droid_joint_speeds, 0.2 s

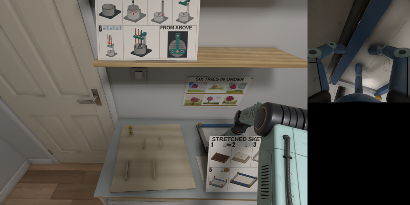R joints 25 56 75 2 44 -27, 535 -263 25, -2 -1 -100, 100 0 -2, 52, tips 0 -39 134, 28 16 133, -28 16 133. Torso joints 307. Base. Camera 55 211 771, 78 1 -63, 1 -100 0

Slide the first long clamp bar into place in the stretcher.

[-0.03, 0.13, -0.31, 0.03, 0.18, 0.02, 0.75, 0.000, 0.016, -0.007, 0.000, 0.000, 0.000, 0.000, 0.000, 0.000, 0.000, 0.000, 0.000, 0.00]
